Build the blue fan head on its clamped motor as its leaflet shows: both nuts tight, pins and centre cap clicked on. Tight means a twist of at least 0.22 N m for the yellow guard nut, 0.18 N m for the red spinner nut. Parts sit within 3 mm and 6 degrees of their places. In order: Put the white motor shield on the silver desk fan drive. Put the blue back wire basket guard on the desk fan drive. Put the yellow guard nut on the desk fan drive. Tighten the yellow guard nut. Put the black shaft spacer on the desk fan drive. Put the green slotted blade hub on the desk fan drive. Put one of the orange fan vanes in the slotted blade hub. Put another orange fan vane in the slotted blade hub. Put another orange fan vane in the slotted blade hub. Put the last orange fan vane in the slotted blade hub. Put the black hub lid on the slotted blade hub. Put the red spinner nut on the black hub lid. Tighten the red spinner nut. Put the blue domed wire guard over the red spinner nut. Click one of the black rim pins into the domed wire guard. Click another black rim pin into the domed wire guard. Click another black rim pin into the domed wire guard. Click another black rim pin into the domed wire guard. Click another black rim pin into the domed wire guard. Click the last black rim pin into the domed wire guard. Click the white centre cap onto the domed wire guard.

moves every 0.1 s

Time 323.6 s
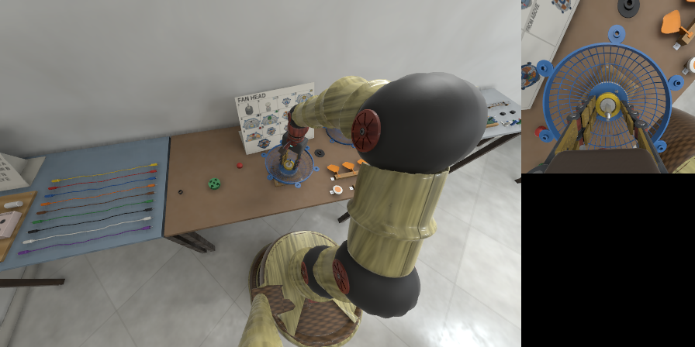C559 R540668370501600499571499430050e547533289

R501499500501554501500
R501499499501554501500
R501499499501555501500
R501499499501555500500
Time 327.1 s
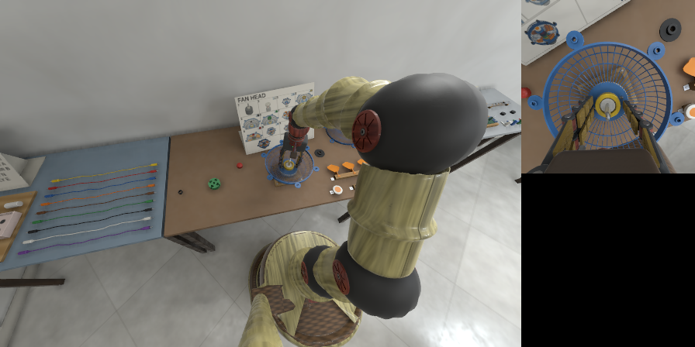C559 R540668369500600500600500495061e547533288

R501499500501446500500
R501499499501446500500
R500499499500445500500
R501498499500445500500
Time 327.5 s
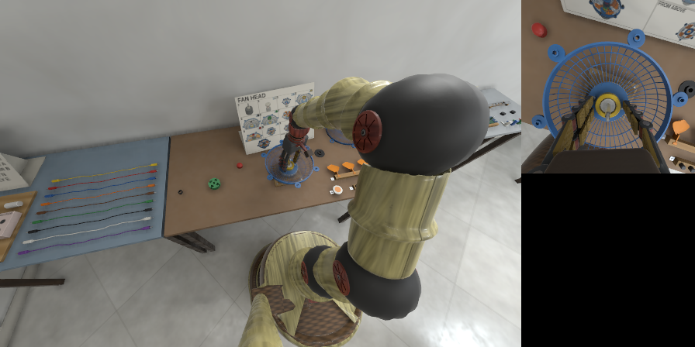C559 R540668370500600500576500565061e547533288

R501498500500446500500
R501498500501446500500
R500499499501446500500
R501499499501446500500
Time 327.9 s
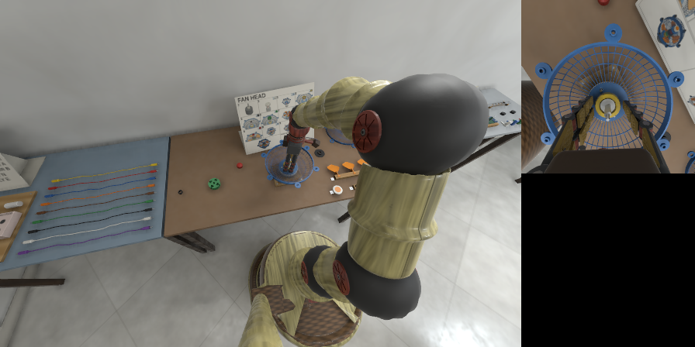C559 R539668370500600500511500599061e547533288

R501499499500446500500
R501498499500457500500
R500498499500477500500
R501498499501493500500
